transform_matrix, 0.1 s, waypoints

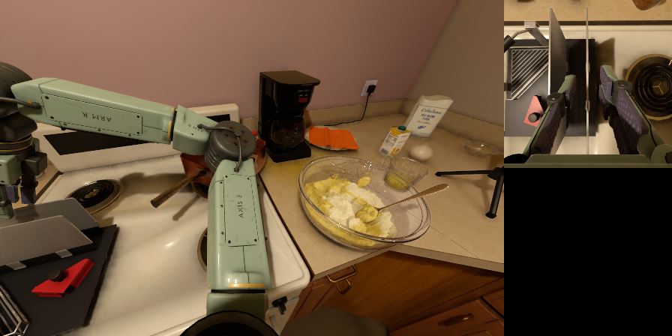R 610 379 1081, 0 50 -87, 100 0 0, 30. Base. Camera 238 -26 1359, 75 -23 -62, -30 -95 0
matrix: 0.004 1.000 0.000 0.610 0.867 -0.003 0.499 0.379 0.499 -0.002 -0.867 1.081; gripper: 0.030
base: 0.000 0.000 0.000

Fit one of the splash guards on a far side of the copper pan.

matrix: 0.005 1.000 0.005 0.609 0.864 -0.007 0.503 0.380 0.503 0.002 -0.864 1.051
base: -0.001 0.000 0.000
